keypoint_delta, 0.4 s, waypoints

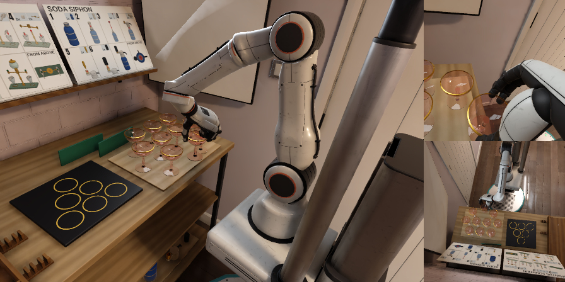R 5 539 960, -12 95 30, 93 0 37, 78, tips 21 12 177, 34 112 178, 9 109 178, -14 58 81, -31 59 74. Base. Camera 699, 6 50 87, 99 -11 0

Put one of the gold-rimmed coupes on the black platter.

R519482410507500484465500502t501514500i499493499m500494499r500502499l500500498
